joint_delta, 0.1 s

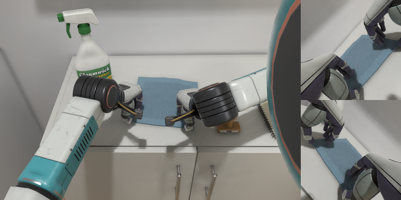R joints 57 58 -76 133 22 -100 102, 446 -235 29, 7 -5 -100, 83 -55 9, 33, tips 15 24 122, 21 71 123, 4 71 123, -12 72 120, -27 72 107. L joints 67 11 -72 79 63 -53 -4, 562 -152 30, 4 -8 -100, -41 91 -9, 32, tips 15 -24 122, 21 -71 123, 4 -71 123, -12 -71 120, -28 -74 108. Torso joints 355. Camera 161 149 589, 52 -47 -71, -69 -72 -3

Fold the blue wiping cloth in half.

R488497493489483512505499t500500500i500501500m500500500r500500500l500500500 L490498497491496511493501t500500500i500499500m500500500r500500500l500500500
